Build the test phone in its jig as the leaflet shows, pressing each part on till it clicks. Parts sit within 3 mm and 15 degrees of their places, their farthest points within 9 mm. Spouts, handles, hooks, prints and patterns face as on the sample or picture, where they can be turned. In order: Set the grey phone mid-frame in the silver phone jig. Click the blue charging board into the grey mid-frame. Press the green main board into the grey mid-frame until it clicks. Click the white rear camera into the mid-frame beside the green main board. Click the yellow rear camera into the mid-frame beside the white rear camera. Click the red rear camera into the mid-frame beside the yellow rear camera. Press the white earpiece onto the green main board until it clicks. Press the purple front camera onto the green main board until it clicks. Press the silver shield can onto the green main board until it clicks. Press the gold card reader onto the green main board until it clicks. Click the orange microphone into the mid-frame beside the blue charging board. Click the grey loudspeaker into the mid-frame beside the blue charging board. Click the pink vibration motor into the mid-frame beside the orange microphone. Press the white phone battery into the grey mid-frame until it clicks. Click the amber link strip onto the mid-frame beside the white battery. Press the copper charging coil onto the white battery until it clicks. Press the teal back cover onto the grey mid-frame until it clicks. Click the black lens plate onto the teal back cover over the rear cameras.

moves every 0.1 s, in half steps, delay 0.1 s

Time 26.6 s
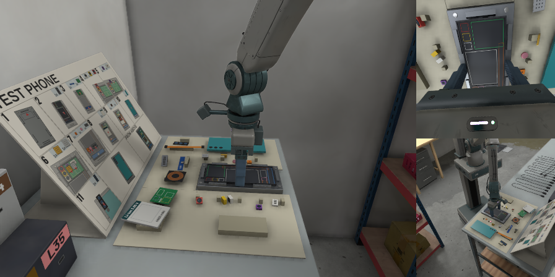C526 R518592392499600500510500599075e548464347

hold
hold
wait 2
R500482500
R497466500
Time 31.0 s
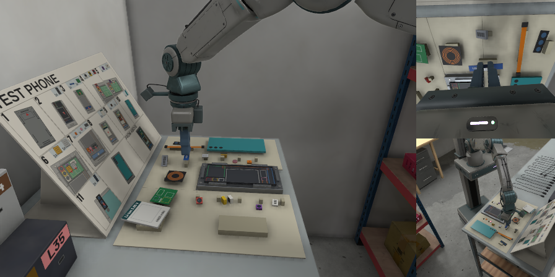C526 R487586410500600500504500600008e538487353

R609490458500504500500e534408472
R612492455499504498500e536418475
R612498455499504498500e538430481
R611504458499504498500
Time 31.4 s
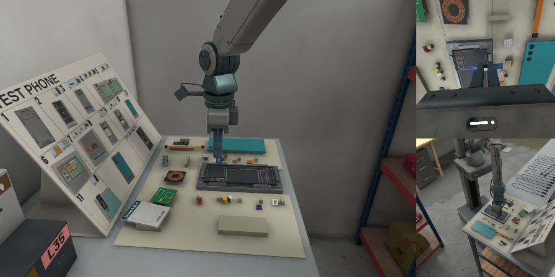C526 R508584401499600500506500600008e545469348

R611508458500504500500
R607510459500504500500
R587514466
R560514477499502498500
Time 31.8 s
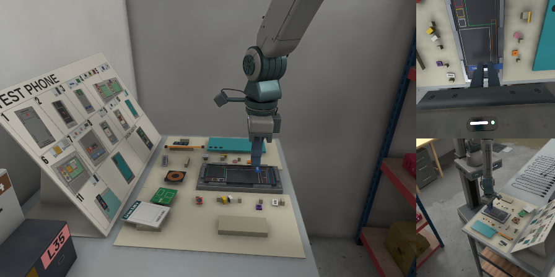C526 R530586393499600500509500600008e554457347

R530512487
hold
R502500499
hold
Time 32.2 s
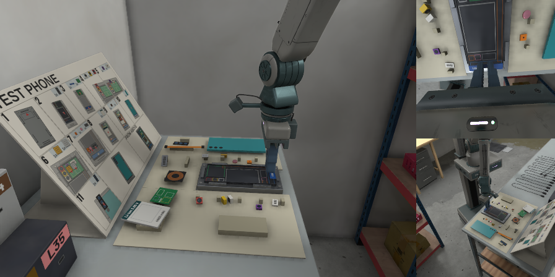C526 R535588391500600500509500600008e558455348

hold
R498510501
R498520501
R498524501
R499520498
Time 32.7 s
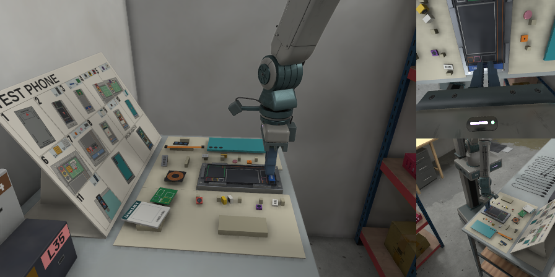C526 R535590391500600500509500600008e557456349

R499518498
R499518498
R499520498
R500518500
R500510500
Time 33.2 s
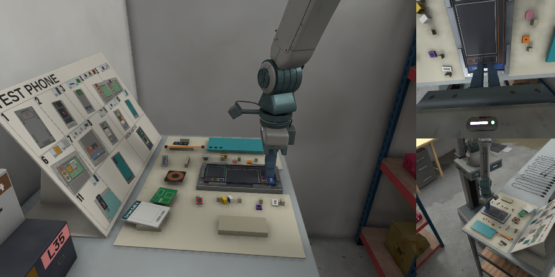C526 R535591391500600500510500600008e556458350

R500502500500500500510
R502500499500500500505
R500500497
hold
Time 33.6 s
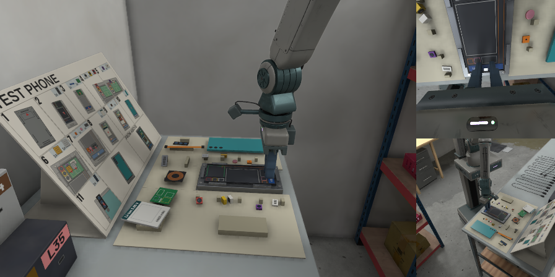C526 R535591391500600500510500600013e556458350

hold
hold
R500488500
R499476498500498500500
R490472497500484500500
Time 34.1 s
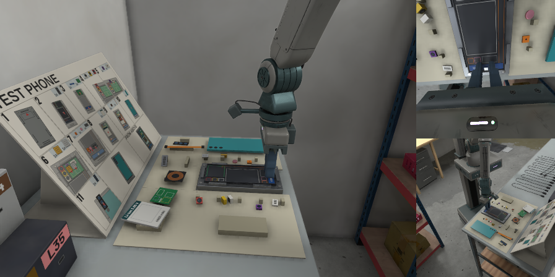C526 R535590391500600500509500600013e556457349

R481480495500470500540
R467488493500462500540
R459492489500460500539e488502487
R447494483500460500500e481508485
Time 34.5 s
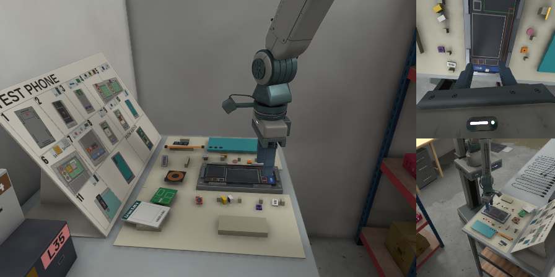C526 R531586390500600500489500599057e558455347

R437496480500460500500
R429494479500460500500
R425494477500458500500
R421494475502458499500
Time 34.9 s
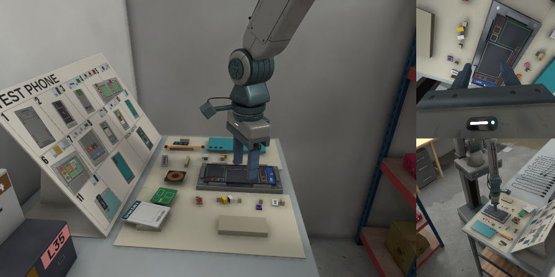C526 R518585386500600499462500593057e554457345

R415496474500460500500
R412498474500460500500
R415502474500460500500
R418504475501458502500
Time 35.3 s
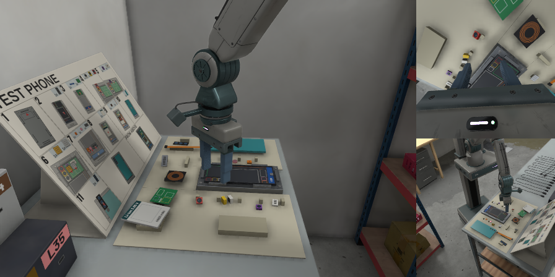C526 R501584381500600500437501578057e548461342

R422506476501460502500
R426506478500460500500
R431506479500460500500
R442506484500460500500
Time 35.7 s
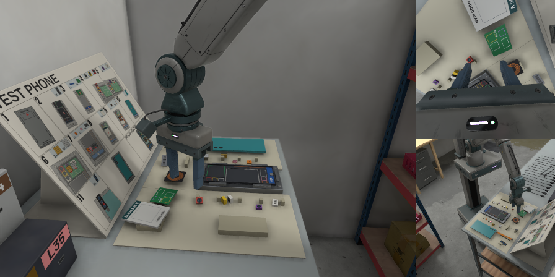C526 R486586376501600500418501557057e542468341

R452506486501460502500
R463506491501462502500
R473508491500468500500
R486506495500482500500
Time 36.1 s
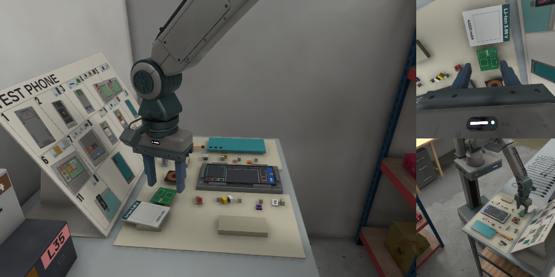C526 R477587373500600500406500533057e539473341

hold
hold
hold
hold
R500514503500500500496
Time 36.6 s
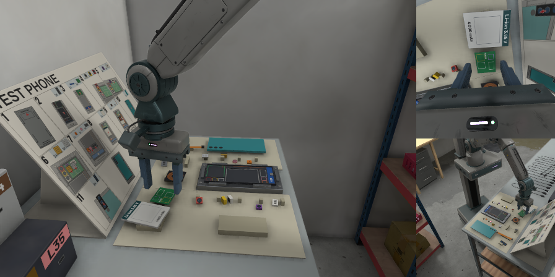C526 R475587373500600500404500528057e538475342

R501526504
R502530503499500498500
R501520502
hold
